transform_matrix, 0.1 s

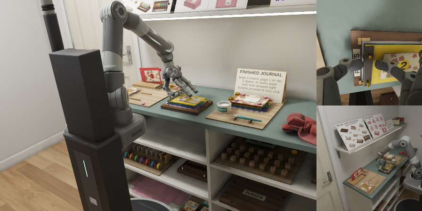R 534 -7 870, 0 -20 -98, -1 -98 20, 24, tips 0 -25 158, 30 117 163, 0 23 160, -30 116 164. Base. Camera -722 -909 1435, 71 60 -37, 61 -79 -11
matrix: 1.000 -0.008 -0.001 0.534 -0.008 -0.980 -0.197 -0.007 0.001 0.197 -0.980 0.870; gripper: 0.024; thumb: 0.000 -0.025 0.158; index: 0.030 0.117 0.163; middle: 0.000 0.023 0.160; ring: -0.030 0.116 0.164
base: 0.000 0.000 0.000

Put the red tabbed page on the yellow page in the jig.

gripper: 0.025; thumb: 0.000 -0.026 0.158; index: 0.030 0.123 0.158; ring: -0.030 0.123 0.158
